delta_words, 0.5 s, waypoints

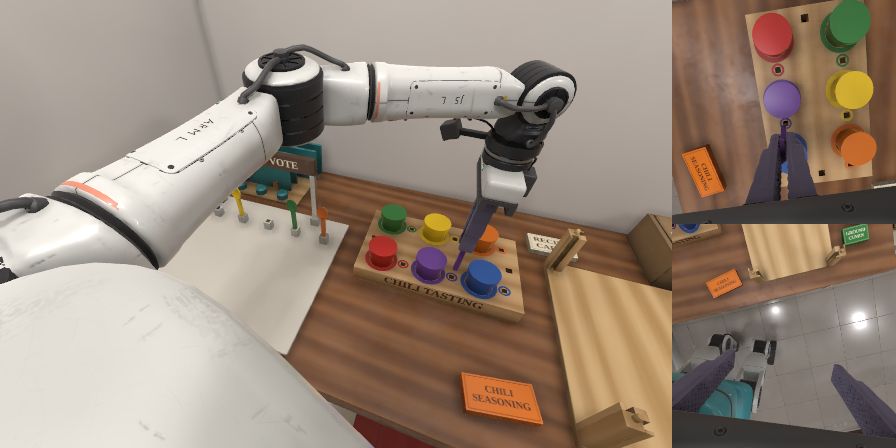R 340 140 -84, 0 100 0, 74 0 -68, 128. L 238 380 368, -2 100 0, 34 1 94, 8. Base. Head 43 42. Camera 526, 0 67 74, 100 0 0

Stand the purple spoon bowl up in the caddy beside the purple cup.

R right 0 tipaway 0 L right 1 down 20 away 2 tipright 1 close 3 B500500500
